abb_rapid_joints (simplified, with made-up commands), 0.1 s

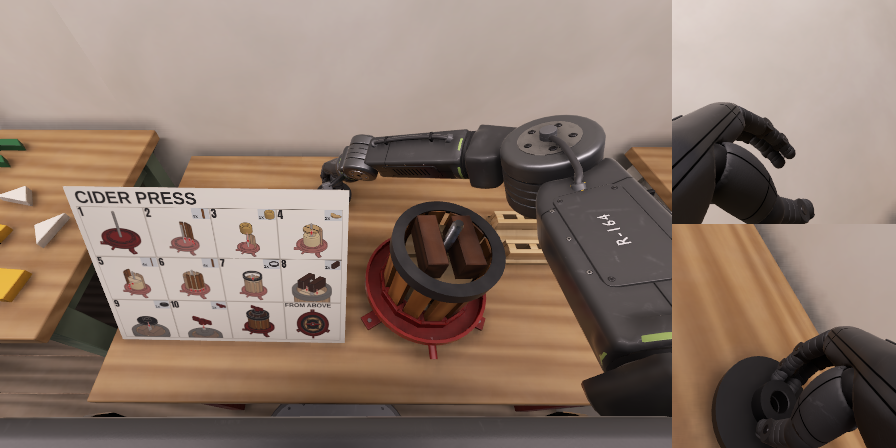R joints 85 12 -118 68 66 -31 48, 624 7 30, 0 0 -100, 87 49 0, 29, tips 12 18 104, 20 59 105, 4 60 105, -8 33 49, -17 33 44. L joints 104 105 -78 114 119 -42 -20, 448 407 419, 56 -26 -79, -71 33 -62, 36, tips 12 -15 105, 19 -63 106, 6 -63 106, -8 -34 56, -18 -33 50. Torso joints 683. Base. Head 0 54. Camera 127 2 582, 58 0 -82, 0 -100 0
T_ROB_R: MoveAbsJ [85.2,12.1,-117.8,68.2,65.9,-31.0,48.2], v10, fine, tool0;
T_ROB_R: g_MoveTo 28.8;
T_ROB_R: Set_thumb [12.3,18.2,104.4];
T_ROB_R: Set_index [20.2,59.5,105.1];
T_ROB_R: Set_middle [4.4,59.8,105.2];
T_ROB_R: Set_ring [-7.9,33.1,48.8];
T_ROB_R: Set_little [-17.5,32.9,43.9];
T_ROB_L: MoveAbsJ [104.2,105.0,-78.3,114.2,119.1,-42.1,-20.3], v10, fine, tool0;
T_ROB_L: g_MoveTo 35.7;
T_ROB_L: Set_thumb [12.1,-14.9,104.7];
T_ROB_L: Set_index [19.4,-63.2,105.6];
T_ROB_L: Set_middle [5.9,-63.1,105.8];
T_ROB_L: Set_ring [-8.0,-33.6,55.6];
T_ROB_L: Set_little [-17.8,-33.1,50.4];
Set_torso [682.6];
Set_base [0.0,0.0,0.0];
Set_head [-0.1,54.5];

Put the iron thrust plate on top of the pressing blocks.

T_ROB_R: MoveAbsJ [91.6,17.6,-117.6,78.4,68.8,-32.9,45.6], v500, fine, tool0;
T_ROB_R: g_MoveTo 14.2;
T_ROB_R: Set_thumb [14.3,40.3,98.2];
T_ROB_R: Set_index [18.3,49.2,102.9];
T_ROB_R: Set_middle [4.8,48.5,101.5];
T_ROB_R: Set_ring [-7.9,33.7,48.3];
T_ROB_R: Set_little [-17.3,33.4,43.3];
T_ROB_L: MoveAbsJ [104.2,105.3,-78.4,114.4,119.1,-42.0,-20.4], v20, fine, tool0;
T_ROB_L: Set_thumb [12.0,-15.0,104.7];
T_ROB_L: Set_middle [5.9,-63.2,105.8];
T_ROB_L: Set_ring [-8.0,-34.0,55.3];
T_ROB_L: Set_little [-17.7,-33.2,50.4];
Set_torso [683.7];
Set_base [0.0,-0.1,0.0];
